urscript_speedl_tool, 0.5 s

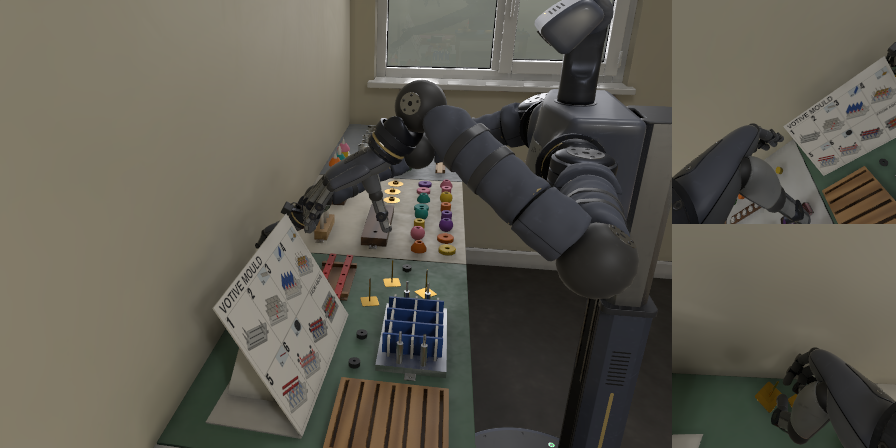R -179 739 1393, -17 95 -25, -83 -1 55, 6, tips 18 32 106, 18 62 108, 6 44 75, -10 40 66, -22 39 60. L 18 387 860, 0 100 0, 98 0 -17, 96, tips 15 12 123, 21 -106 124, 4 -106 125, -13 -107 122, -28 -104 102. Base. Camera 813, 0 41 91, 100 1 0

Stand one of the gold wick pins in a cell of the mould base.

speedl(in_tool([0.022, 0.028, 0.007, -0.23, 0.07, 0.72]), a=5) # right
rq_move(240) # right
set_thumb([0.000, 0.000, 0.000]) # right
set_index([0.000, 0.000, 0.000]) # right
set_middle([0.000, 0.000, 0.000]) # right
set_ring([0.000, 0.000, 0.000]) # right
set_little([0.000, 0.000, 0.000]) # right
speedl(in_tool([0.000, 0.000, 0.000, 0.00, 0.00, 0.00]), a=5) # left
rq_move(0) # left
set_thumb([0.000, 0.000, 0.000]) # left
set_index([0.000, 0.000, 0.000]) # left
set_middle([0.000, 0.000, 0.000]) # left
set_ring([0.000, 0.000, 0.000]) # left
set_little([0.000, 0.000, 0.000]) # left
set_base([0.000, 0.000, 0.000])
